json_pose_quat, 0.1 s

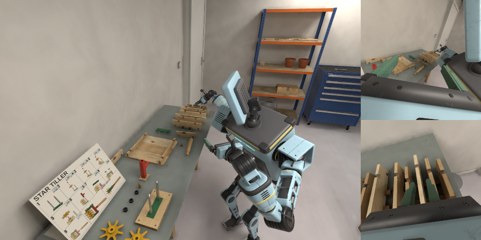R -60 -858 114, 51 -59 -63, -75 -66 1, 28. L 453 69 407, -18 -98 -7, -98 19 -3, 110. Base. Camera 977 642 927, -43 -76 -48, -87 50 -1
{"right": {"position": [-0.060, -0.858, 0.114], "rotation": [0.182, 0.822, -0.371, 0.392], "gripper": 0.028}, "left": {"position": [0.453, 0.069, 0.407], "rotation": [0.520, 0.460, -0.569, 0.442], "gripper": 0.110}, "base": [0.000, 0.000, 0.000]}

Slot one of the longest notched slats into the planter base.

{"right": {"position": [-0.058, -0.859, 0.110], "rotation": [0.180, 0.823, -0.371, 0.391]}, "left": {"rotation": [0.520, 0.460, -0.568, 0.441]}}
